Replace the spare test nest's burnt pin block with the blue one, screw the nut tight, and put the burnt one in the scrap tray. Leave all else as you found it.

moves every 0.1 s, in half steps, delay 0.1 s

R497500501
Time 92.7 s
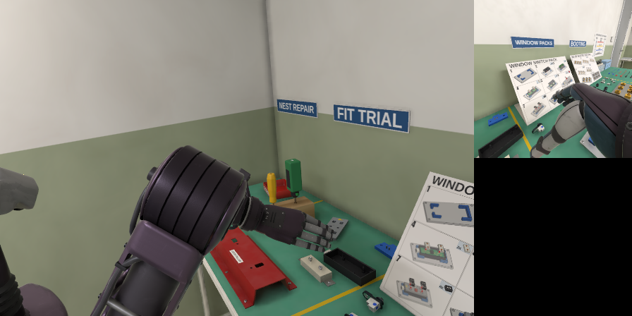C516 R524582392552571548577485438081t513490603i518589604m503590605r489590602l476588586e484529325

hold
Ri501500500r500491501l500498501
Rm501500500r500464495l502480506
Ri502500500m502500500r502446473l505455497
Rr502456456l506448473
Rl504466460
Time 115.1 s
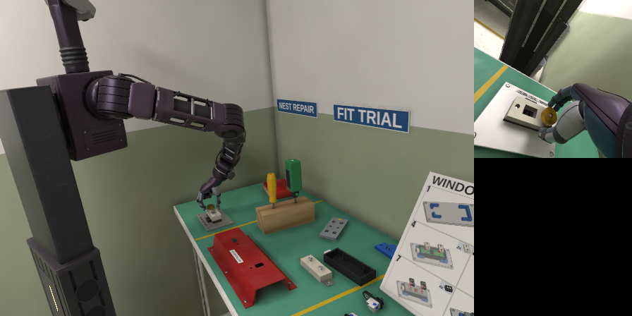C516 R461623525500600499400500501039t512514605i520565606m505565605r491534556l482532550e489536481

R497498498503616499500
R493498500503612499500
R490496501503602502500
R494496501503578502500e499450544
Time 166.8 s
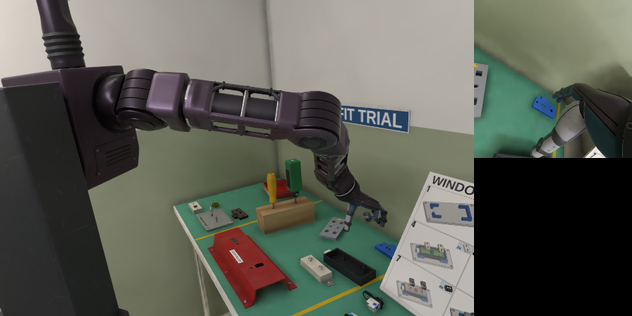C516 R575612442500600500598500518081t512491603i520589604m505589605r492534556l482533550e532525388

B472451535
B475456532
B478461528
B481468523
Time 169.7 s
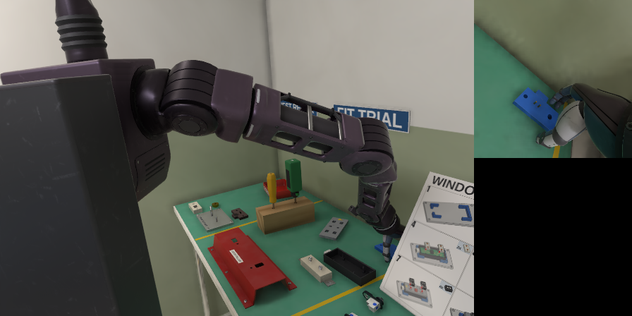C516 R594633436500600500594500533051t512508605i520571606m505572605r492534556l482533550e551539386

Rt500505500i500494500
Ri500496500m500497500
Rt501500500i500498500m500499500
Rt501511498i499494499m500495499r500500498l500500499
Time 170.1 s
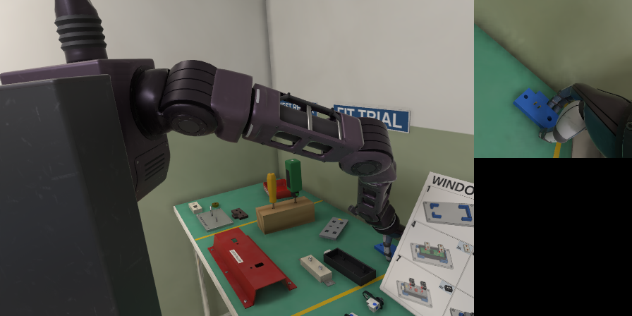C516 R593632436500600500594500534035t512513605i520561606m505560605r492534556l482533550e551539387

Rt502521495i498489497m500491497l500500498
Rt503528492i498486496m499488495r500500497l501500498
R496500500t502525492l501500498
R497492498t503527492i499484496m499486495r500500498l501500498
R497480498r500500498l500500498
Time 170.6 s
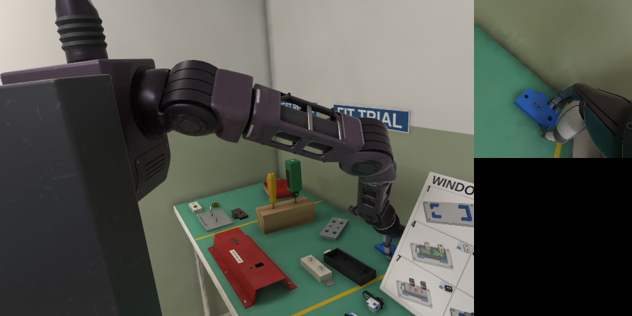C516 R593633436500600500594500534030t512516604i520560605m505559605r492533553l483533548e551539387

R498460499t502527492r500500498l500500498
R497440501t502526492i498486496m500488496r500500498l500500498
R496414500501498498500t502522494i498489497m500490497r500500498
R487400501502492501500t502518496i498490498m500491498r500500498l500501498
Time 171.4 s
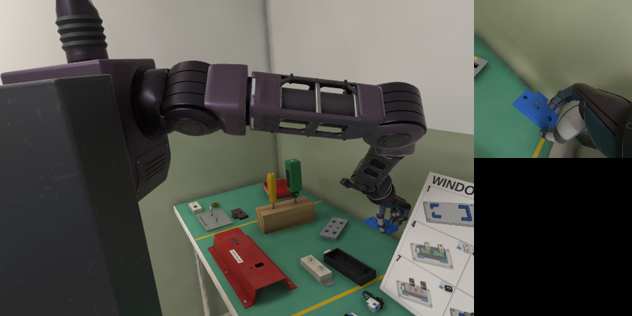C516 R586610437499600503585499553031t512515605i520559606m505559605r492534548l482534543e556523372

R402498517512420503500t502515497i499492498m500493497
R400500517511418502500t502523494i499489497m500490496l500501500
R400500517511416502500t503527493i499487497m499488496r500501499
R401502516511418502500t503528492
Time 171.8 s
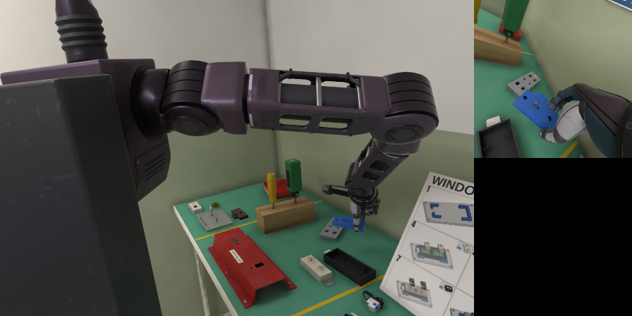C516 R566608441495600509544494590031t512515604i520559605m506558605r491535548l482535543e556520367

R401502516511418502500i498486496m499487495r500501499
R401502518511418502500t502526492i498487496m500488495
R406502519512418500500t502523494i499488497m500489496e501500555
R407504517510418499500t502521495i499489497m500490497e498510553
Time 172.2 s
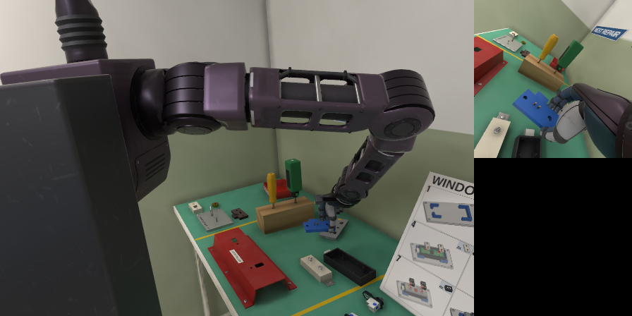C516 R547608445489599511488487599030t512516604i520559605m505558605r492536547l482535543e557519373

R409504514507420497500t502519496i499490498m500491498e495510561
R409502517508418495500t501517497i499492498m500492498e492504573
R411502518506418494500t501514498i499493499m500493498e488500580
R414502517506420494500t501512498i499494499m499494498e482508581
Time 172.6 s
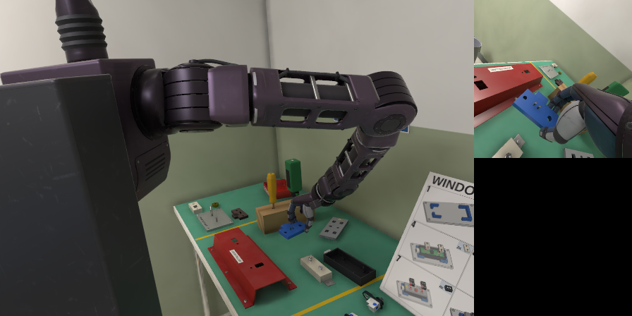C516 R528609448485598510437482576031t512515605i520559606m506559605r492536547l482535543e556520385

R417502516506420494500t501511498i500495499m499495498e477510582
R417502516504418493500t501510498e470510585
R417502516504418490500t501511498e463514590
R415500515504420490500t502516497i499493498m500493498
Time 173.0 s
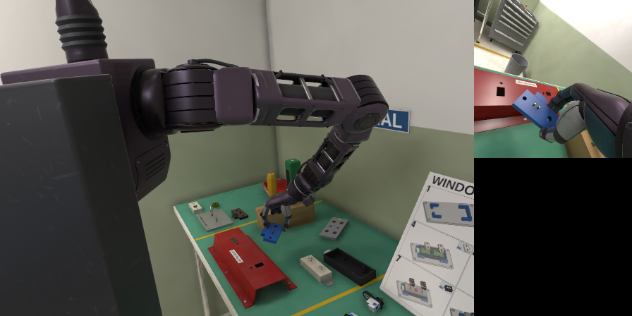C516 R512610451485599505406484529032t511514605i520559606m505559605r492536547l482535543e552522401

R418502515503422488500t503524494i498489497m500490496
R418502515504420486500t503528492i498487496m500488495e438506591
R419504513502422485500t503528492i498486496m499487495
R422504512500424486500
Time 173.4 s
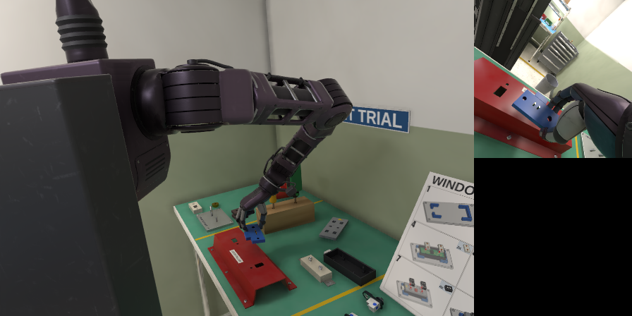C516 R496610454491600501404492473031t512515604i520558605m506558605r492536547l482535543e541523420

R429504512497430486500t503526493i499487496
R440504510497442489500t503524494i499488497m500489496
R456508506498458492500t502521495i499489497m500490497
R470512503499472494500t502518496i499491498m500492498
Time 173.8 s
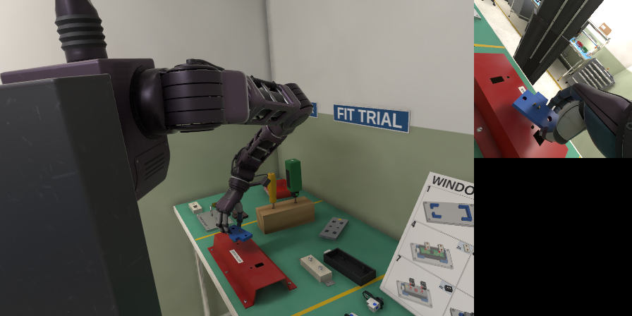C516 R482612457501600498428499431030t512515604i520558605m505558605r492536547l482535543e525524436

R486510500499486497500t502516497i499492498m500493498
Rt502514498i499493499m500493498
Rt502513498m500494498
hold
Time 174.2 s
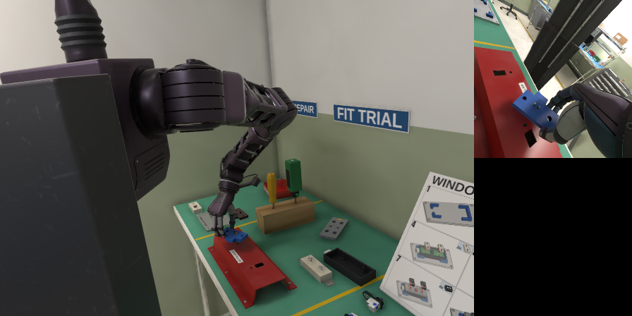C516 R479613458503600497437500422031t512515605i520558606m505558605r492536547l482535543e519526440

Ri499493498
hold
hold
Rt501517497i499492498m499493498 B502504497
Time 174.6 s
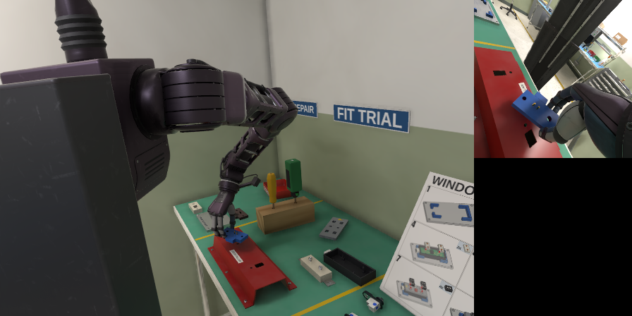C516 R479613458503600497437500422031t512514605i520558606m506558605r492536547l482535543e519526440

Rt501520496i499491498m499491497 B507511492
B512519486
Rt502520496 B517527481
Rt502518496 B521534476
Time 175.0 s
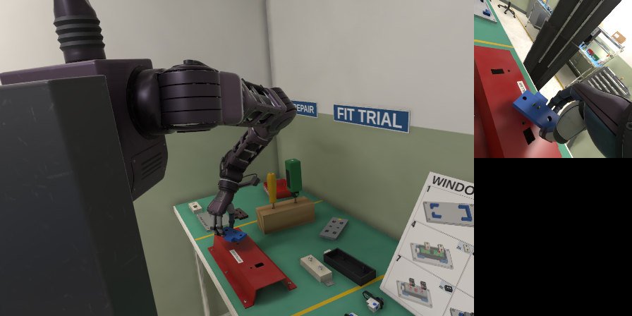C516 R477613460503600497436500424031t512515605i520559606m505558605r492536547l482535543e517526442

B525540471
B529545466
B532550463
B534554461
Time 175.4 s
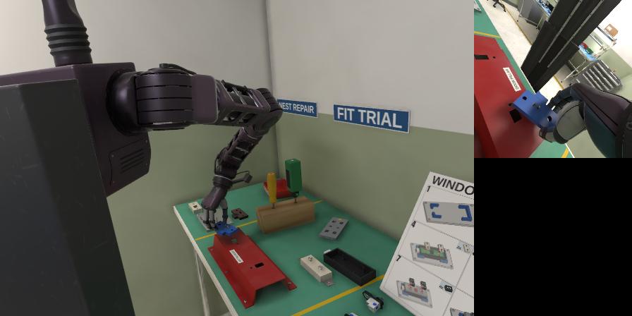C516 R472613471503600497429500429031t512515605i520559606m505558605r492536547l482535543e510526449

B537557458
B539559456
B540561455
B539560456
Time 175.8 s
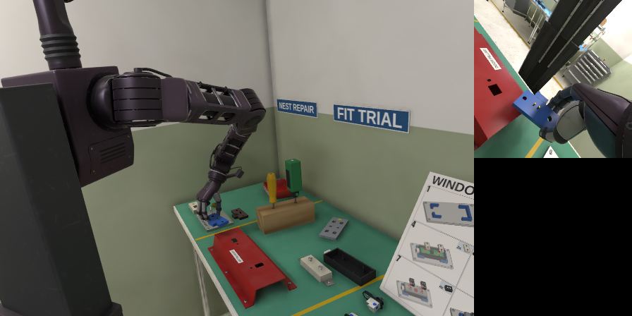C516 R465613487503600497421500438031t512515605i520559606m505558605r492536547l482535543e500526461

B538559456
B536556459
B534553461
B532550464
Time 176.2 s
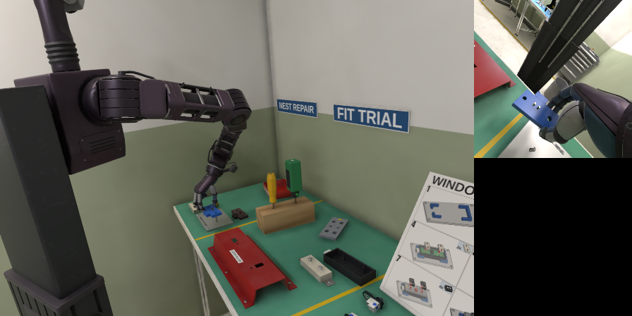C516 R460613505502600496414500449031t512515605i520559606m505558605r492536547l482535543e492526474

B529545467
B525539472
B520532476
B516525481
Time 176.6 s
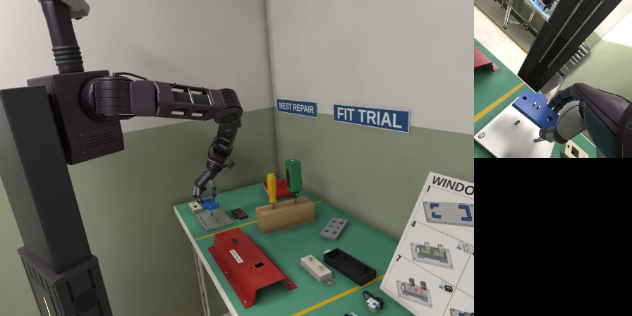C516 R459614520502600496409500458031t512515605i520559606m505558605r492536547l482535543e487526486

B511518487
B506510493
hold
hold
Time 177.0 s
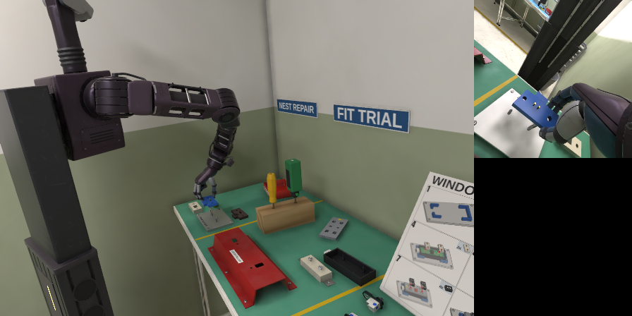C516 R458614526502600496408500461031t512515605i520559606m505558605r492536547l482535543e486526490

hold
hold
hold
hold
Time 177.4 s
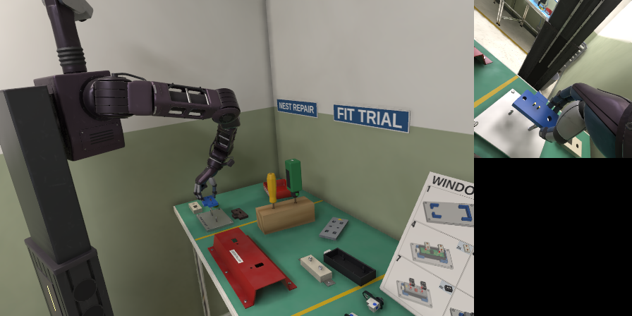C516 R459613525502600496408500461031t512515605i520559606m505558605r492536547l482535543e486526490

hold
hold
R498500499
R498506499
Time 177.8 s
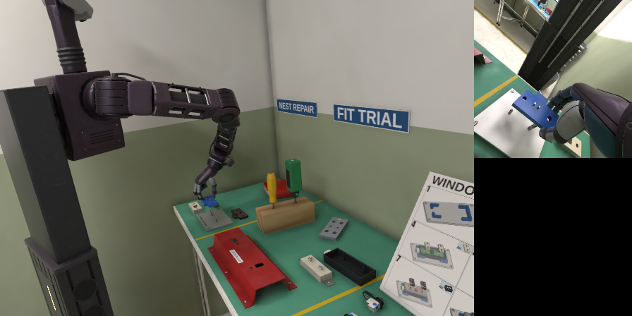C516 R459613525502600496408500461031t512515605i520559606m505558605r492536547l482535543e485526490

R498510499
R498510499
R501510498
R501510498
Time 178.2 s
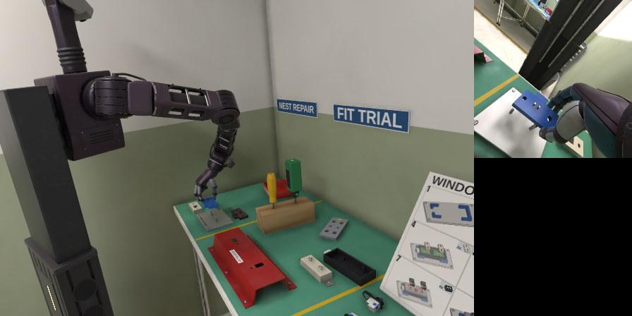C516 R459615525501600496408500461031t512515605i520559606m505558605r492536547l482535543e485527490

R499510497500498500500
R498510499
R500512500
R501512498
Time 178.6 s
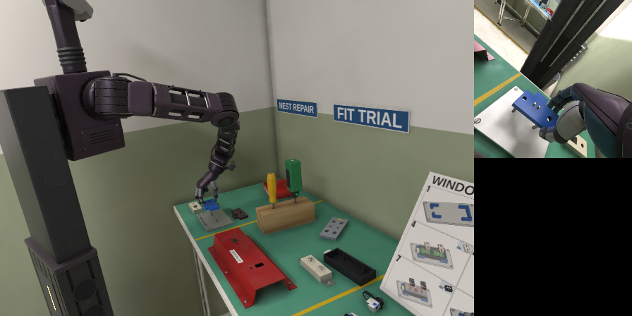C516 R459617524501600496408500461031t512515605i520559606m505558605r492536547l482535543e484529491

R499512497
R498510499
R497510501
R497510501
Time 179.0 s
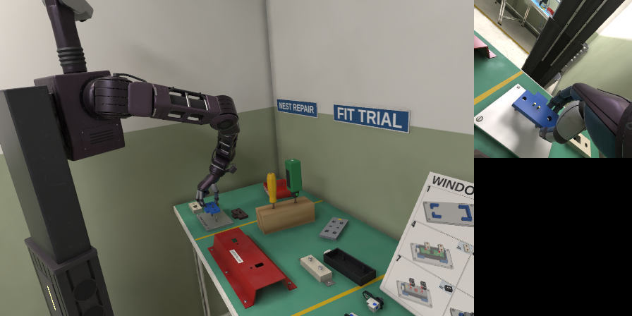C516 R460620524501600496408500461031t512515605i520559606m505558605r492536547l482535543e484531491

R497512501
R497512501
R496512500
R497510501
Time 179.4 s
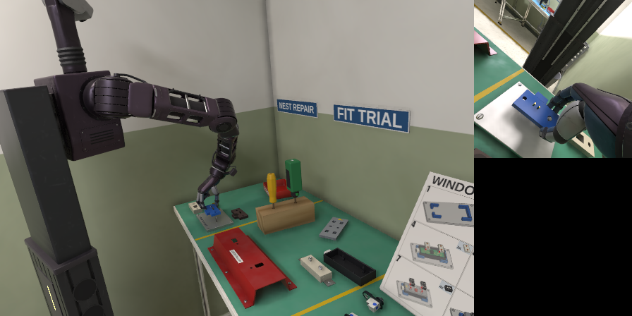C516 R460623524501600496408500461031t512515605i520559606m505558605r492536547l482535543e483533491

R497510501
R497510501
R498512499
R498512499
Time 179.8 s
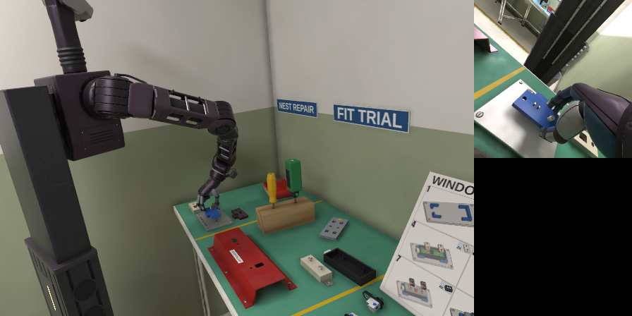C516 R460625524501600496408500461031t512515605i520559606m505558605r492536547l482535543e481535492

R497512501
R497510501
R497510501
R497510501
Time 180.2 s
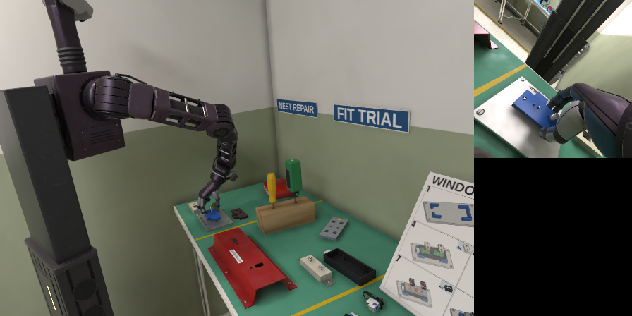C516 R460628524501600496408500461031t512515605i520559606m505558605r492536547l482535543e480537492

R497512498
R497510498
R498506499
hold
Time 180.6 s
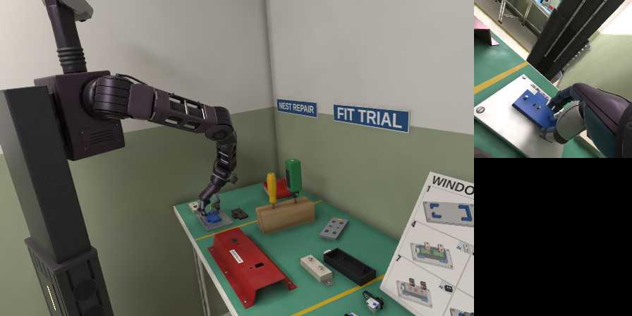C516 R460630524501600496408500461031t512515605i520558606m505558605r492536547l482535543e479539492

R497498501
hold
hold
hold
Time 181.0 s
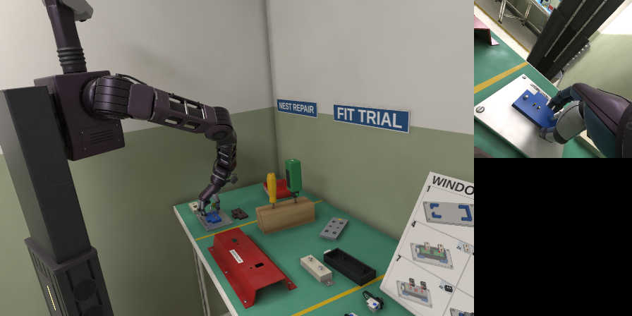C516 R460630524501600496408500461031t512515605i520558606m505558605r492536547l482535543e479539492

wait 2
Rt501510499i499495499m500495499
Rt500501500i500499500m500499500
R498498499t500498500i500502500m500502500
R498494499t500496500i500504500m500504500
R497480501t500492500i500512500m500511500r500500501l500500501
R497462501t501481499i500522499m500522500r500499503l500498502
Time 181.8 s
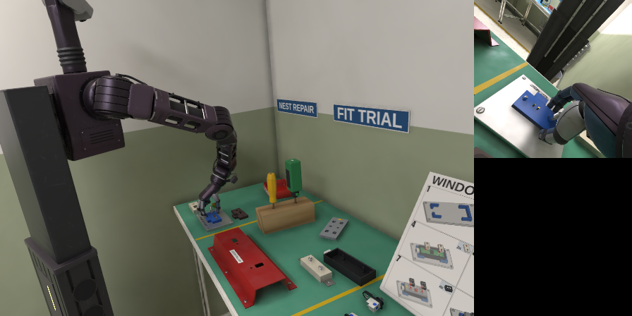C516 R460629524501600496408500461037t511511605i520561606m505561605r492536547l482535543e479539492

R496440502503504499500t501479498i500526499m500527500l501497503
R494430506507512500500r500498505l500499503
R485446512521532504500r500500504l500500503
R478474520533550507500r500500503l500500502
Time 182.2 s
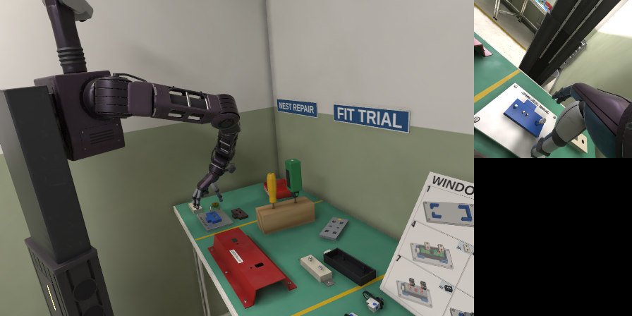C516 R459617525502600500406502466081t512490603i520588604m505588606r492534551l482533546e485530489

R475490525537562509500r500500503
R473494528536568511500r500500502l500500501
R472496530531570510500l500500501
R469496530528570508500r500500501l500500501
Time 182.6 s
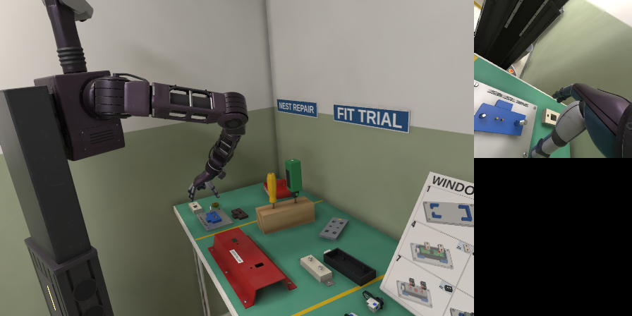C516 R454615531502597524400499510081t512489603i520589604m505590605r492534555l482533548e492528476

R467496531523570505500l501500501
R463494536520570503500l501500501e486458567
R464494539515572498500e472464591
R468498539509572489500l500500501e465494579
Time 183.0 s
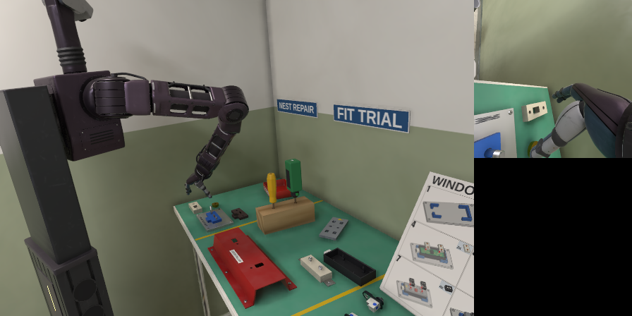C516 R448614539513593535417491555081t512489603i520589604m505590605r492534555l482533549e492524479

R469502538504568482500e460524564
R468504536499564478500e455548552
R469520530499552478500e452568539
R473536524498540480500e453580522
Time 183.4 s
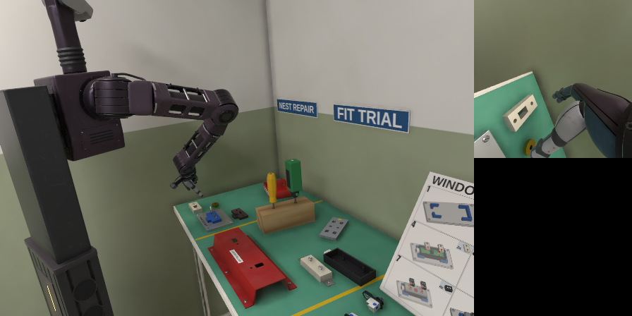C516 R443614546538589525450497586081t512489603i520589604m505590605r492534555l482533550e484527493

R482544514500522488500e467574500
R491540506500508496500e482558484
R497526501e493534484
Re498514492
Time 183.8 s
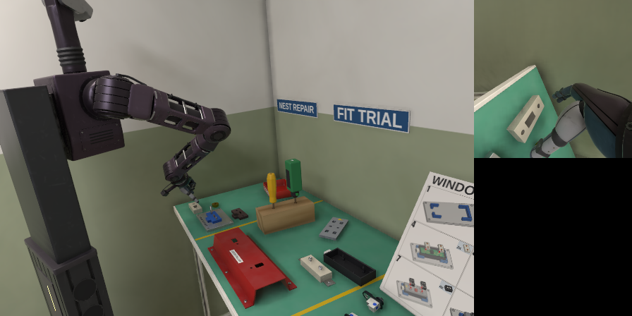C516 R441622548547586519462500593081t512489603i520589604m505590605r492534555l482533550e477541494

hold
hold
hold
hold
hold
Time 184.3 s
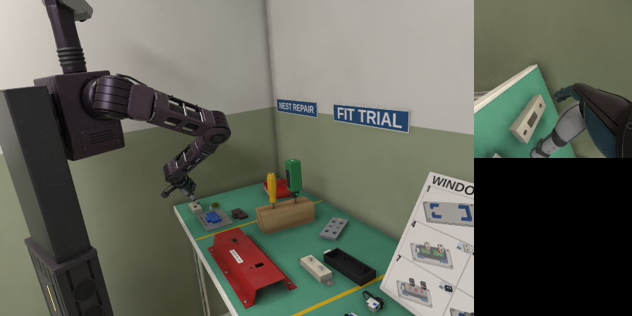C516 R441622548547586519462500592081t512489603i520589604m505590605r492534555l482533550e477542493

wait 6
R498512499e497518489
R498526499e495534478
R500534500501498498500e492542471
R500530500e491538473
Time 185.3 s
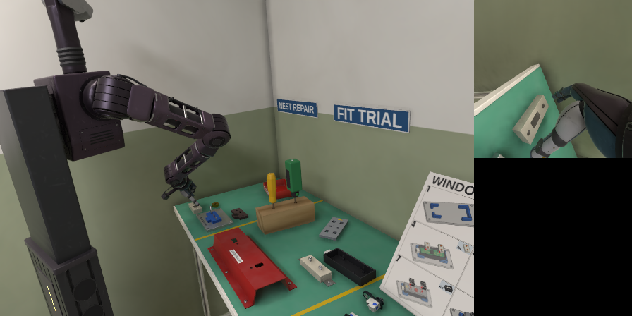C516 R441625548547586519462500592081t512489603i520589604m505590605r492534555l482533550e476546491

R498526499500498500500e491528480
R498522499
R497512501
hold
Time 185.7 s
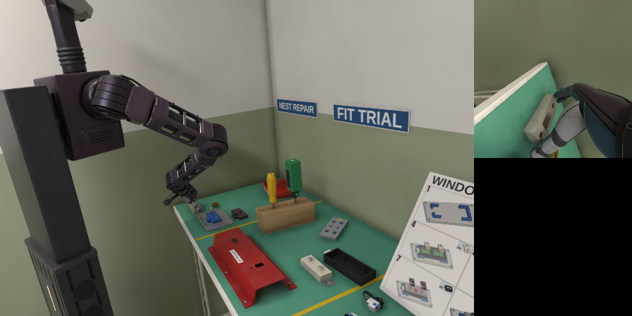C516 R441631548547586520461500592081t512489603i520589604m505590605r492534555l482533550e475551487

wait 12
Rt500502501i500499501m500499500
R499500502501498498500t500509502i500492501m500495500
Ri500493502
Ri500501500m500495500
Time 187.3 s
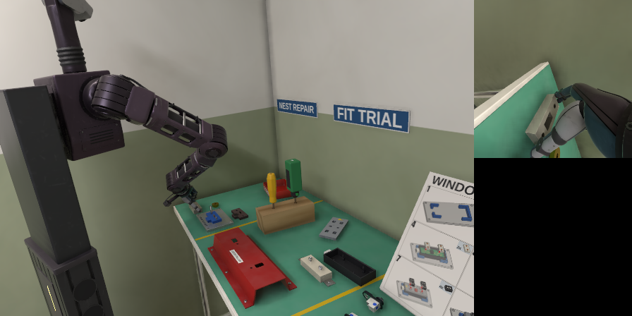C516 R441631548547586521460500592081t512491604i520588605m505588605r492534555l482533550e474552487

Rt500501500m500495500
Rt500502501i500497501m501500500
Rt500511502i499489502m500496500r500500499l500500499
Rt500522502i499485503m500492500r500500497l500500498
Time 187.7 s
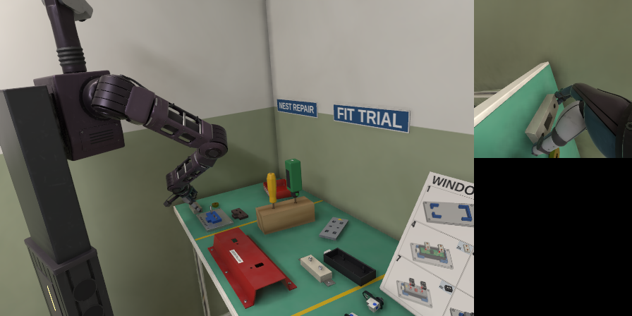C516 R441631548548585521460500592080t512493604i520588605m505585605r492534555l482533550e474552487

Rt501529501i499486502m500488500l501500498
R499502502m500488500l501500498
R499500502i500487502r500500498l501501498
R499494502r500500498
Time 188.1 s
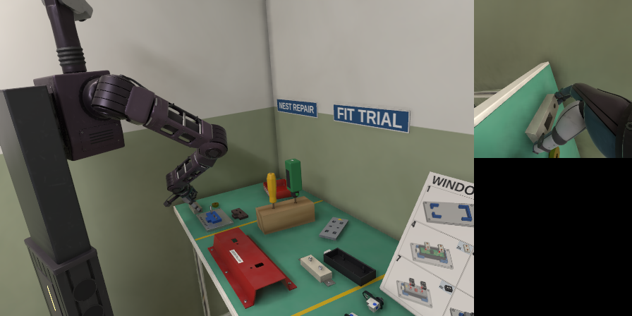C516 R441631548548585521460500592075t512496605i520584605m505584605r492534553l483533548e474552487

R499486502r500500498l500500498
R497468501
R498450499m499487500r500500498l500500498
R503432492e531456500
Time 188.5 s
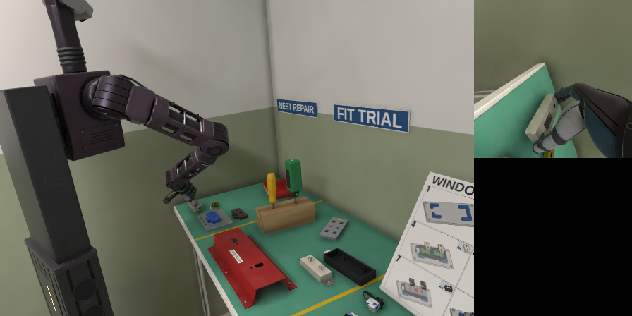C516 R441627548548585521460500592075t512496605i520584605m506584605r492534550l482533545e476550487

R513426480e539448491
R533444455r500501498l500501499e548456461
R552474429
R562492412500502500500e546492392
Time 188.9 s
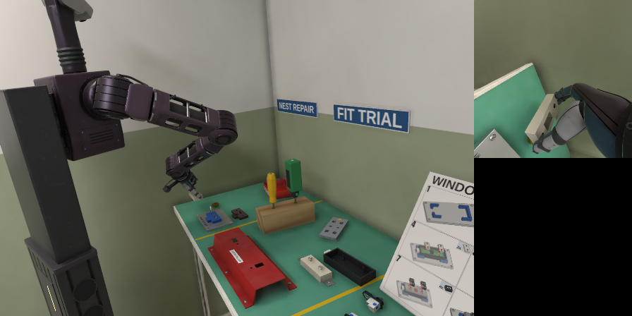C516 R446615542548585521460500592075t512496605i520584605m505584605r492535548l482534544e483541484

R563498410
R558500418500504500500
R549502429t502526501r499501499l500501499e517494402
R532510452e506502426
